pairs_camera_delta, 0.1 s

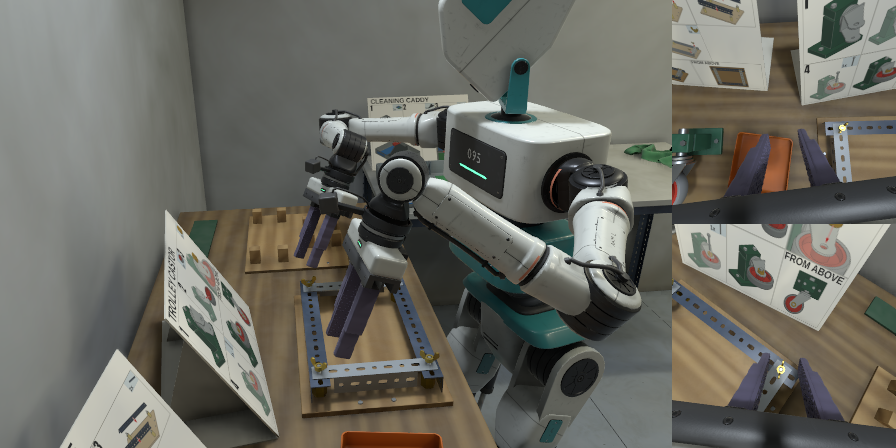R -64 73 1294, -36 92 13, -56 -33 76, 43. L 6 167 862, -32 89 31, -22 -39 89, 43. Base. Camera 728, -2 -91 -41

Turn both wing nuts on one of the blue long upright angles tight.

R: position x=+0 y=-3 z=+0 rotation rx=+4.7 ry=+5.8 rz=-5.7 | L: position x=-25 y=+16 z=+38 rotation rx=+0.6 ry=+14.4 rz=+0.8
